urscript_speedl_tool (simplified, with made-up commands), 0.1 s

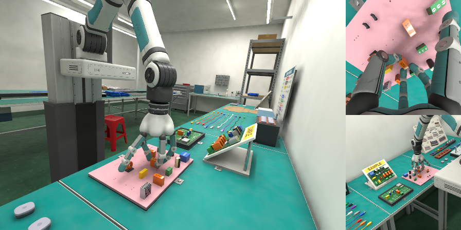R -33 243 441, 0 100 0, 86 0 -50, 27, tips 0 -21 146, 106 -34 136, 13 18 146, -12 17 146, -103 -33 137. Base. Camera 275, 2 22 98, 100 -9 0

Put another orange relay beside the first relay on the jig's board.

speedl(in_tool([0.065, -0.021, -0.119, 0.00, 0.00, 0.00]), a=5)
rq_move(236)
set_thumb([0.000, 0.000, 0.000])
set_index([0.000, 0.000, 0.000])
set_middle([0.000, 0.000, 0.000])
set_ring([0.000, 0.000, 0.000])
set_little([0.000, 0.000, 0.000])
set_base([0.000, 0.000, 0.00])
